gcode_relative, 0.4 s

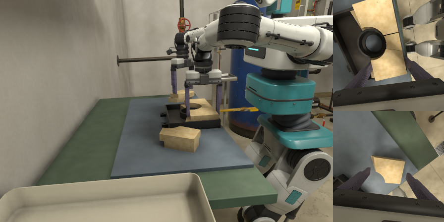R 405 -273 77, 0 0 -100, -72 -70 0, 122. L 355 68 60, 0 0 -100, -100 4 0, 105. Base. Camera 493 883 356, 1 -94 -33, -100 1 -4

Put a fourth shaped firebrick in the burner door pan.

T1 G91 G1 X0.4 Y-0.1 Z-21.6 A0.0 B0.2 C0.0 S81.8
T2 G91 G1 X-0.6 Y0.2 Z5.0 A0.0 B0.0 C0.0 S114.5
